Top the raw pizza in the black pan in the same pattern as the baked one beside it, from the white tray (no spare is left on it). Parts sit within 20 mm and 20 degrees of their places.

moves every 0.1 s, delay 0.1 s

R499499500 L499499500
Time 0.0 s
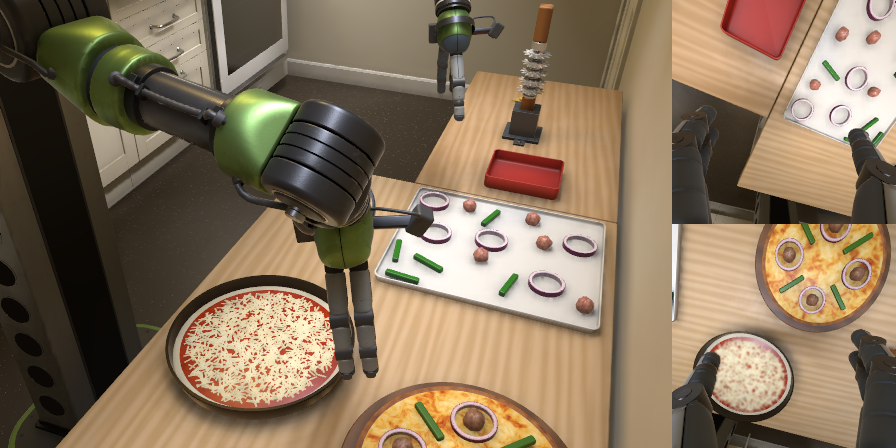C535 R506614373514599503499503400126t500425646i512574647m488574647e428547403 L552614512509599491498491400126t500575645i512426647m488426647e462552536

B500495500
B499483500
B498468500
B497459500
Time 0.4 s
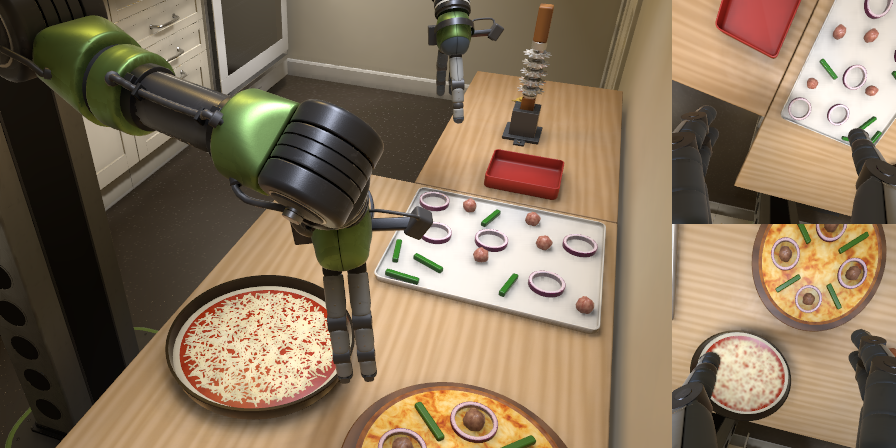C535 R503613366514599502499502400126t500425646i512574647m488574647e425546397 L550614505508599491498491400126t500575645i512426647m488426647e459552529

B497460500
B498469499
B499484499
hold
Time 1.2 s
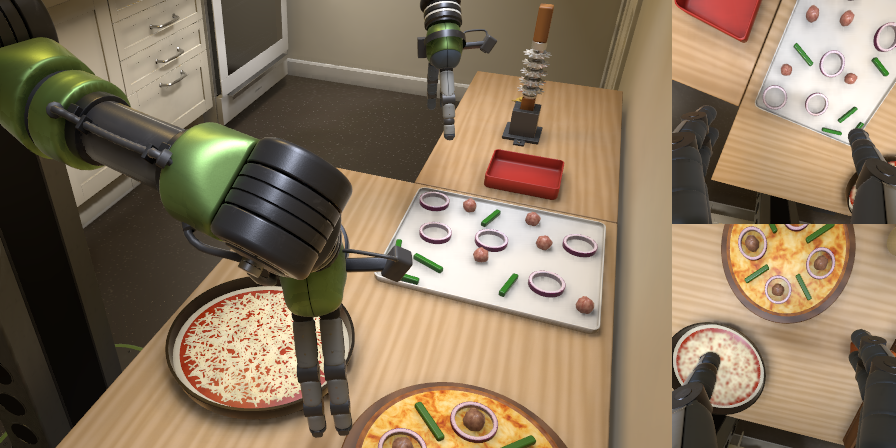C535 R499613357514599502499502400126t500425646i512574647m488574647e420546385 L546614495508599491498491400126t500575645i512426647m488426647e454552518

hold
hold
hold
hold
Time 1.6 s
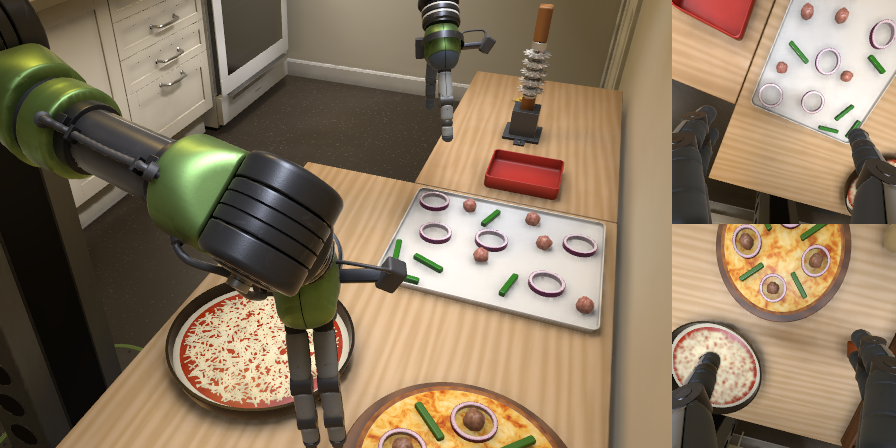C535 R498614353514599503499503400126t500425646i512574647m488574647e420546385 L545613492509599492498492400126t500575645i512426647m488426647e454552517

hold
hold
R498491493499503498500 L497492492501503498500t500497500i500503500m500503500
R496482483498506496500 L495485483502507496500t500489500i500511500m500511500
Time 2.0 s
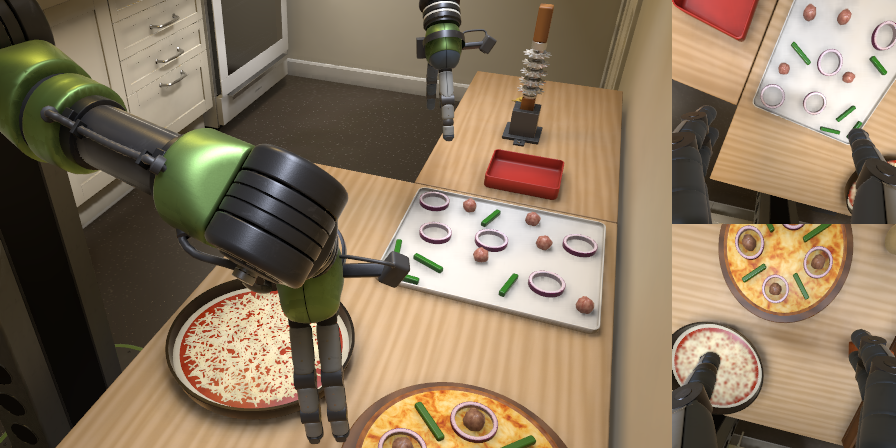C535 R499613354514599502498503400126t500425646i512574647m488574647e420547385 L545613493509599491497491400126t500574646i512427647m488427647e454552517

R494470473496509494500 L493478476503512493500t500488500i500512500m500512500
R491462468495511492500 L493476474504516492500t500489500i500511500m500511500
R488455466494513491500 L493475475504518490500t500489500i500511500m500511500
R484451466494514490500 L494475477504519489500t500489500i500511500m500511500
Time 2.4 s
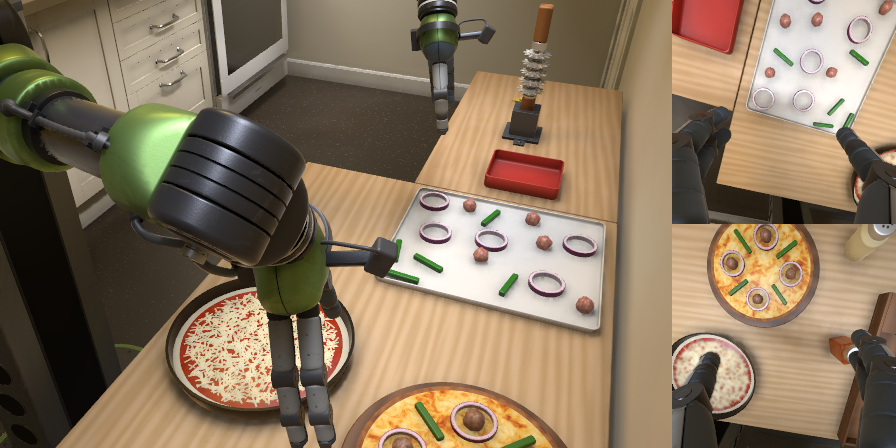C535 R496601343523597495485498401126t500425646i512574647m488574647e414549384 L543605484517598494479497402101t500560646i512442647m488442647e451553514

R481449468494514490500 L494476479503520489500t500489500i500511500m500511500
R477448471494514490500 L494477479503521489500t500489500i500511500m500511500
R474447474494514491500 L494478480502521489500t500489500i500511500m500511500
R471447478494514491500 L495479481501520488500t500489500i500511500m500511500
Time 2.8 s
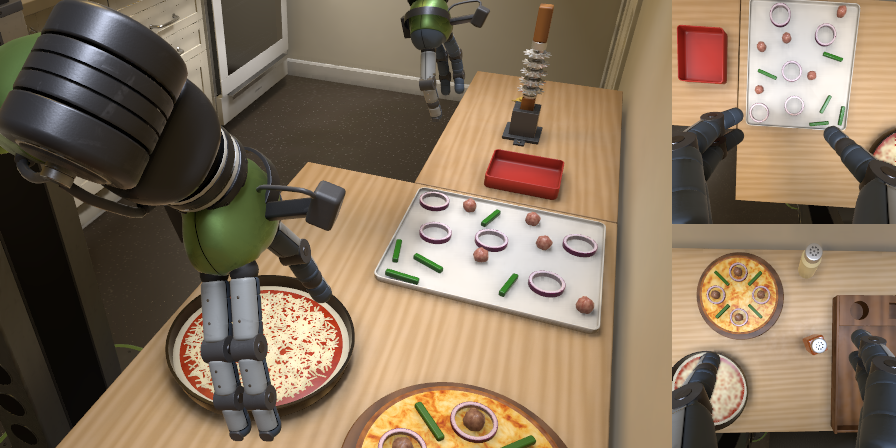C535 R489582332533593483468494406126t500425646i512574647m488574647e407552385 L542597476529595491456505411074t500546646i512455647m488455647e449554512

R469447481493513491500 L495480482500520488500t500489500i500512500m500512500
R466448485493513491500 L495481482499520488500t500488500i500512500m500512500
R464447490493512491500 L495481482499520488500t500488500i500512500m500512500
R462448494494512491500 L495482482498520488500t500488500i500512500m500512500
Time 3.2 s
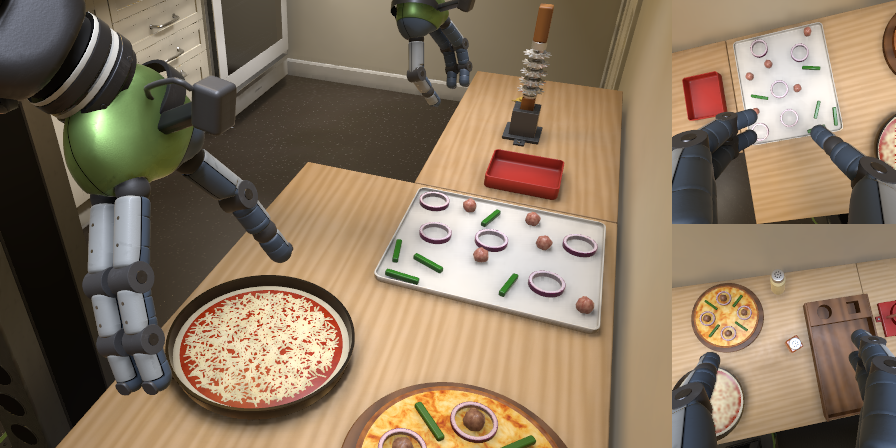C535 R476561325540586468451491414126t500425646i512574647m488574647e400554387 L541589468541589481435515426042t500530646i512471647m488471647e447554511

R461449498493512491500 L494483482498520489500t500487500i500513500m500513500
R460450501493512491500 L495483481497520489500t500495499i500504499m500504499
R461453505493511491500 L495483480496520489500t500486495i500511497m500511497
R464457507494510492500 L495484479495520489500t500496499i500503499m500503499
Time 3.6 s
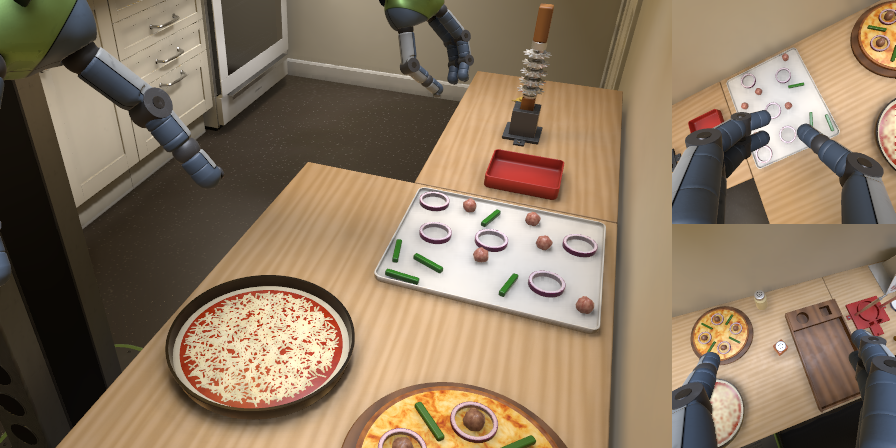C535 R462544325544578455438490422126t500425646i512574647m488574647e394556390 L539583461547582467421522443018t500517644i512482645m488482645e446555510

R470466508495508494500 L495486478495520489500t500489497i500509498m500509498
R478475507496506496500 L495488478495518490500t500503502i500499501m500499501
R487486505 L496491479496514493500t500497500i500503500m500503500
R494494503 L496495481497510495500t500506502i500497501m500497501
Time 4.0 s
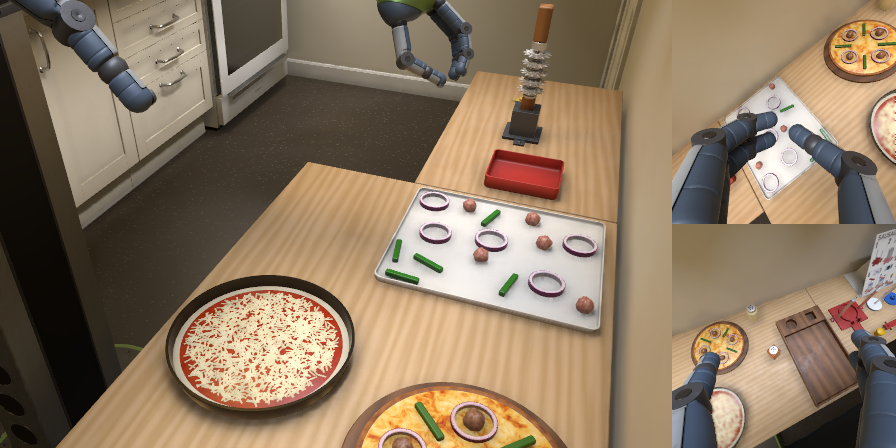C535 R455535327544574449432490427126t500425646i512574647m488574647e391557392 L538579453547575453413529459013t500515644i512485646m488485646e446554509

L497497487498506497500i500498501m500498501
hold
hold
hold
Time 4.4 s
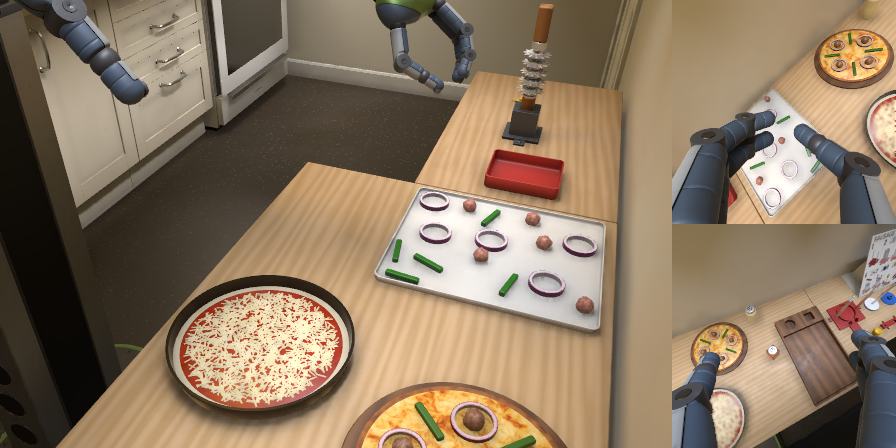C535 R455535327544574449432490427126t500425646i512574647m488574647e391557393 L537579450547573450412530462019t500519645i512483646m488483646e446554508

hold
hold
R499499501
R498498501 L498499502
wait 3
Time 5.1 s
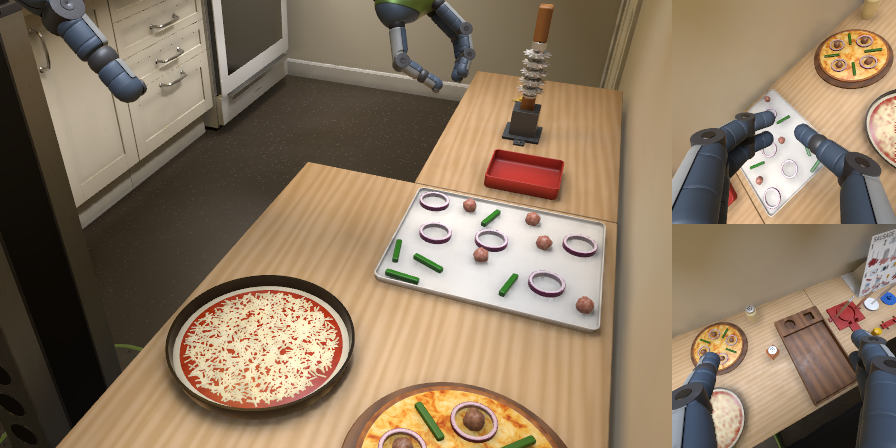C535 R455535327544574449432490427126t500425646i512574647m488574647e391557392 L537579450547573450412530462019t500519645i512483646m488483646e446554509

hold
R499500501 L499501501
R499504501e500504500 L499504501e502503500
R499508501e500509500 L499508501e502508500
R499514501e501515500 L499513501e502514500
R499518501e501520499 L499518501e502519500
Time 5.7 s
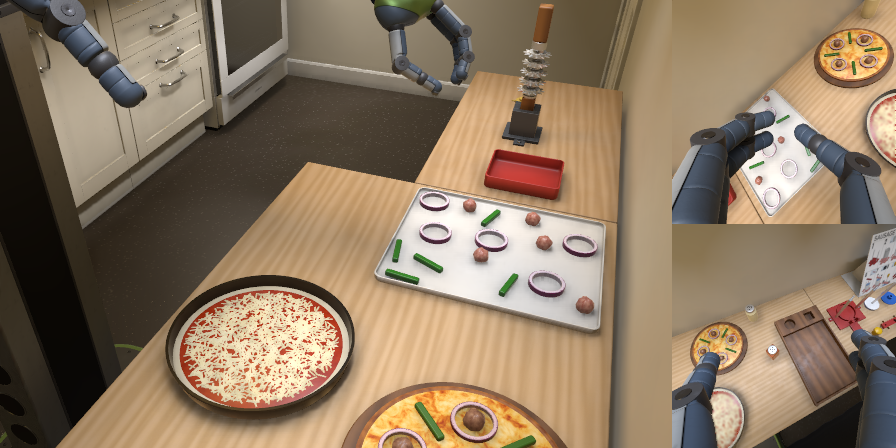C535 R455537327544574449432490427126t500425646i512574647m488574647e391560393 L537581450547573450412530462019t500519645i512483646m488483646e446557509

R499523501e500524500 L499523501e502523500
R499527501e499526502 L499528501e501525500
R499530501e498527504 L499531501e500525500
R499528501e499526503 L499528501e501525500
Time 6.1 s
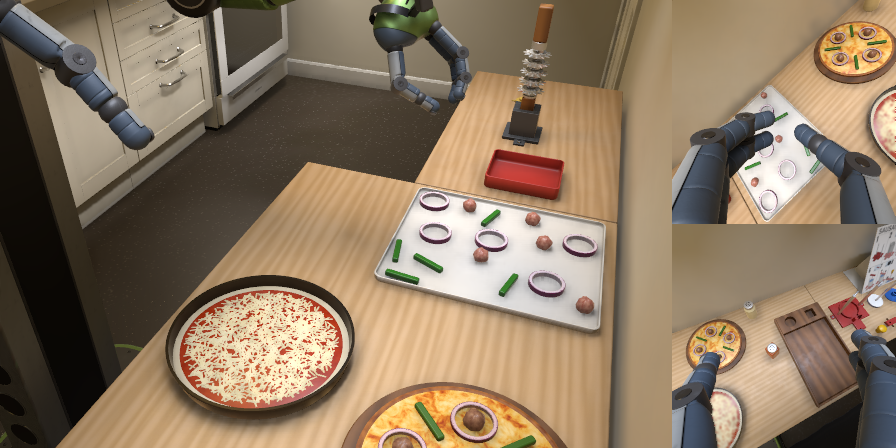C535 R455546327544574449432490427126t500425646i512574647m488574647e391569393 L537590450547573450412530462019t500519645i512483646m488483646e446566509

R499525501e500525501 L499525501e501525500
R499524501e501525500 L499523501e502524499
R499524501e500525500 L499524500e502524499
R499523501e501525500 L500523500e502524499
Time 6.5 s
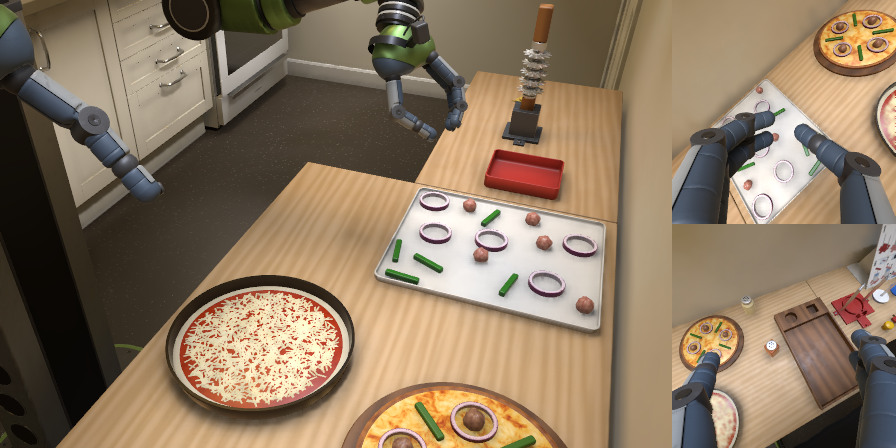C535 R455557327544574449432490427126t500425646i512574647m488574647e391578394 L537600450547573450412530462019t500519645i512483646m488483646e446575509

R499524501e500525500 L500524501e502524500
R499523501e501525499 L499524501e502524500
R499525501e500525500 L499525501e501525500
R499524501e501525500 L499524501e501525500
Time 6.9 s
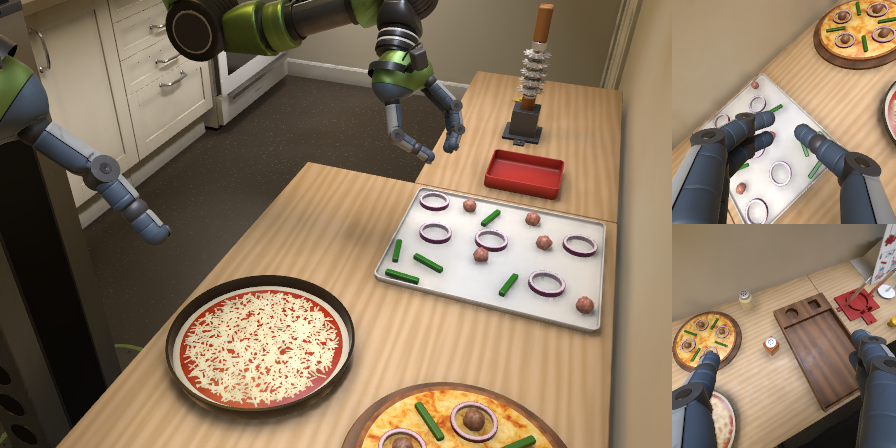C535 R455566327544574449432490427126t500425646i512574647m488574647e391586394 L537609450547573450412530462019t500519645i512483646m488483646e446583509

R499523501e501525499 L499523501e502525500
R499524501e500525500 L499524501e501525500
R499524501e500525500 L499524501e502524500
R499523501e501525500 L499523501e502524500
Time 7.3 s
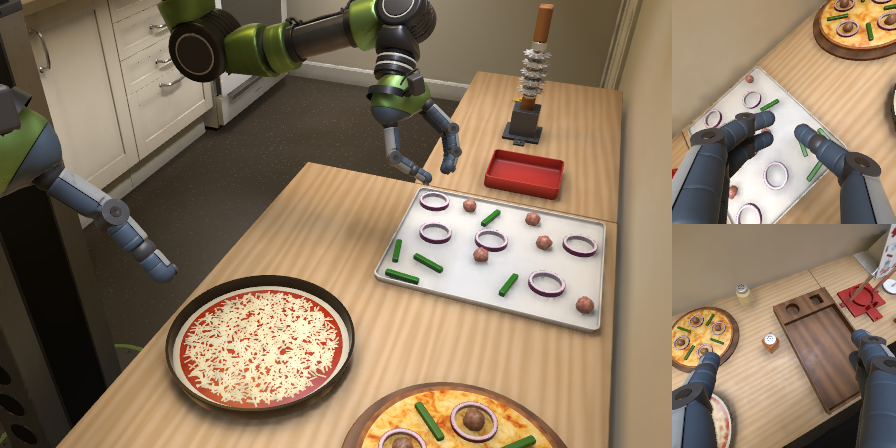C535 R455574327544574449432490427126t500425646i512574647m488574647e391595394 L537617450547573450412530462019t500519645i512483646m488483646e446592509

R499523501e501525500 L499524501e502524500
R499524501e500525500 L499524501e501524500
R499523501e501525500 L499524500e502524500
R499525501e500525500 L499525500e501524500
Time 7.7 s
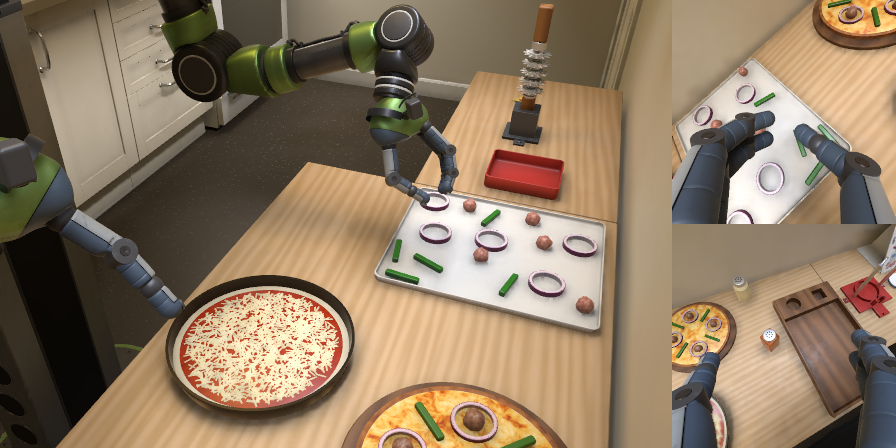C535 R455582327544574449432490427126t500425646i512574647m488574647e391604394 L537626450547573450412530462019t500519645i512483646m488483646e446601509

R499524501e500525500 L499524501e502524500
R499523501e501525499 L500523501e502524500
R499523501e501525499 L499523501e502524500
R499524501e501525500 L499524501e502525500
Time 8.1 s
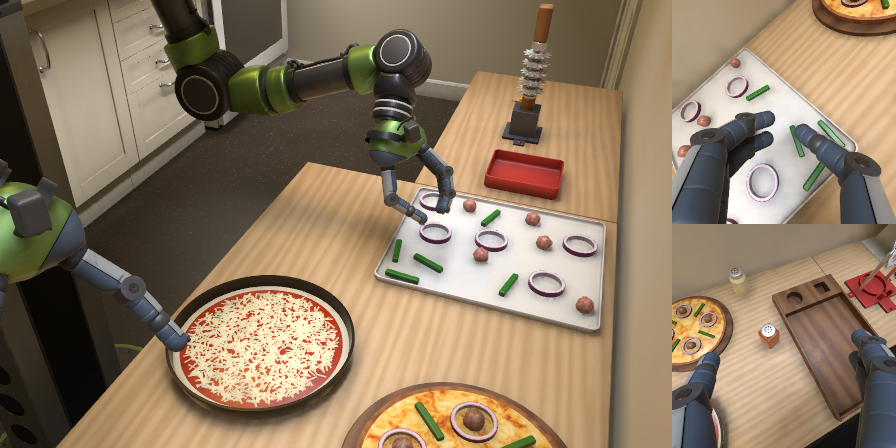C535 R455591327544574449432490427126t500425646i512574647m488574647e391613394 L537635450547573450412530462019t500519645i512483646m488483646e446610509

R500524501e500525500 L499524501e501525500
R500523501e501525499 L499524501e502524500
R499520501e502524497 L500521501e502524499
R499517501e503522495 L500516500e503523499
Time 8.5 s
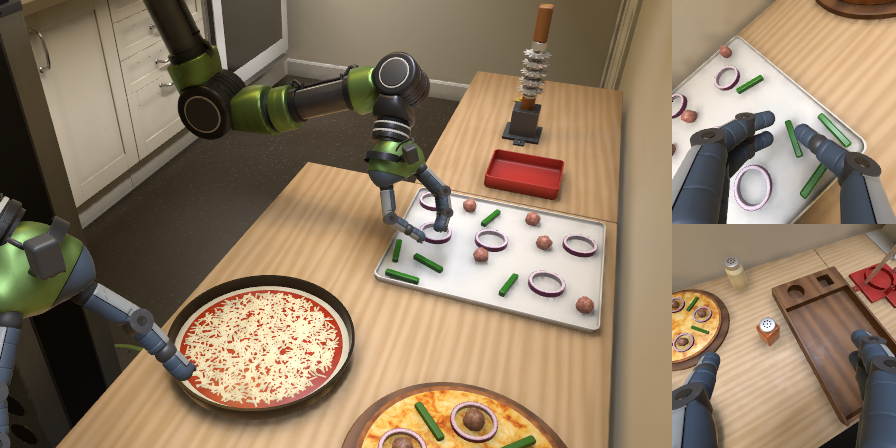C535 R455600327544574449432490427126t500425646i512574647m488574647e391622393 L537644450547573450412530462019t500519645i512483646m488483646e446619509

R499511500e502516496 L499511500e503516499
Re501508498 Le502509500
R499501501 L499502501
hold
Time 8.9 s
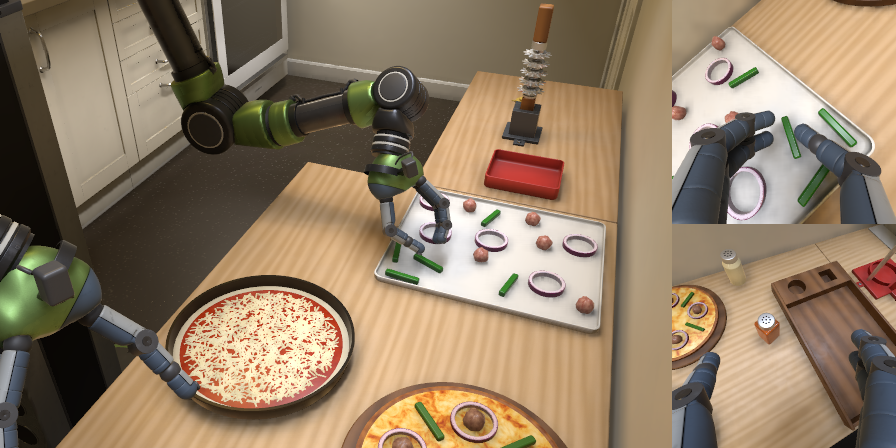C535 R455604327544574449432490427126t500425646i512574647m488574647e392626392 L537647450547573450413530462019t500519645i512483646m488483646e446623509

hold
hold
hold
L500502500
L500504499
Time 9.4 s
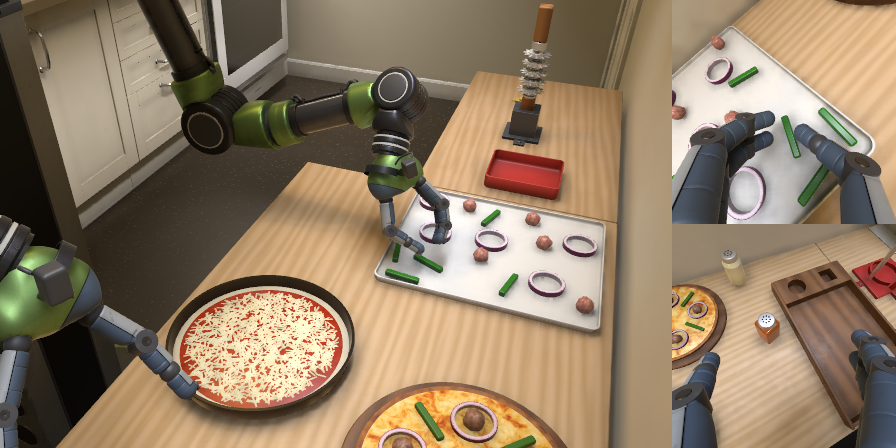C535 R455604327544574449432490427126t500425646i512574647m488574647e391626392 L537647450547573450412530462019t500519645i512483646m488483646e446623509

R499500501 L500506499
L500506499
L500506499
L500506499
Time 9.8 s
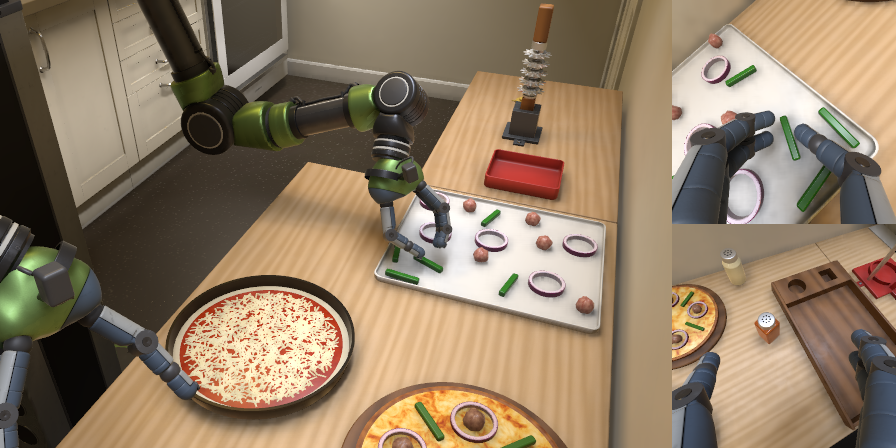C535 R455604327544574449432490427126t500425646i512574647m488574647e391626392 L537649450547573450412530462019t500519645i512483646m488483646e446623508

L500506499
L500507500
L500506500
L500506501
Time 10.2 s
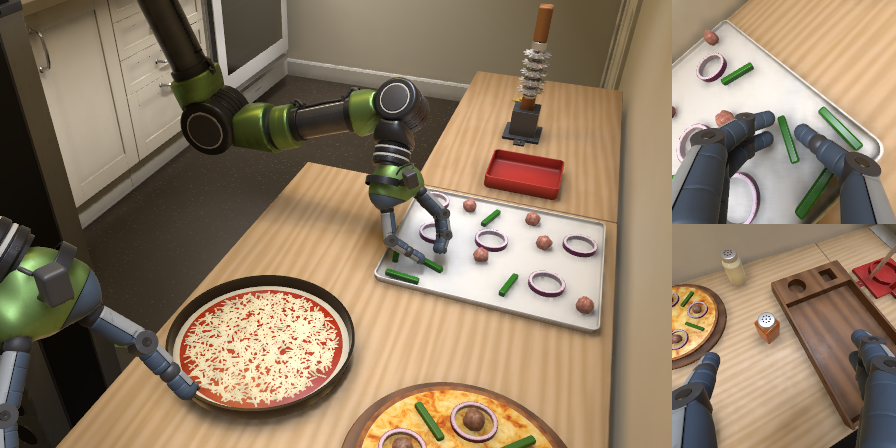C535 R455604327544574449432490427126t500425646i512574647m488574647e391626392 L537652449547573450412530462019t500519645i512483646m488483646e446623508

L500505501
L499505501
L499505501
L499505500
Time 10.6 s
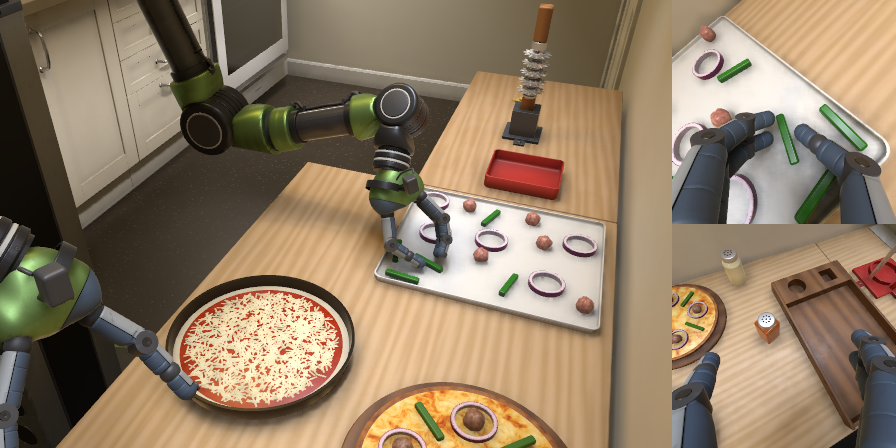C535 R455604327544574449432490427126t500425646i512574647m488574647e391626392 L538654449547573450412530462019t500519645i512483646m488483646e446623509

L499504500
L500499501
L500498501
Lt500502501
